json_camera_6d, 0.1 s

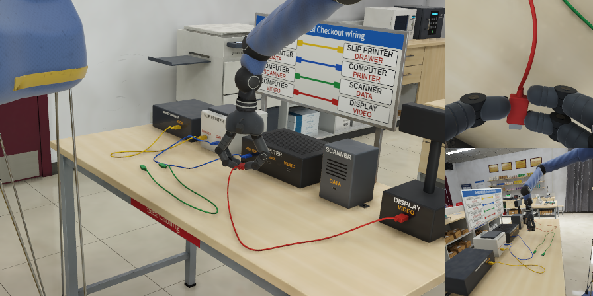R 55 58 1652, -6 94 33, -95 -16 27, 15, tips 0 -20 157, 15 18 159, -15 17 159. Base. Camera 1426, 4 -95 -31
{"arm": {"position": [0.055, 0.058, 1.652], "rotation": [-0.310, 0.291, -0.905, -0.948, -0.159, 0.274], "gripper": 0.015, "thumb": [0.000, -0.020, 0.157], "index": [0.015, 0.018, 0.159], "middle": [-0.015, 0.017, 0.159]}, "base": [0.000, 0.000, 0.000]}

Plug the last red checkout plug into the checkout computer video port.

{"arm": {"position": [0.088, 0.063, 1.647], "rotation": [-0.459, 0.262, -0.849, -0.886, -0.211, 0.414], "gripper": 0.001, "thumb": [0.000, -0.010, 0.152], "index": [0.015, 0.008, 0.155], "middle": [-0.015, 0.008, 0.155]}, "base": [0.000, 0.000, 0.000]}
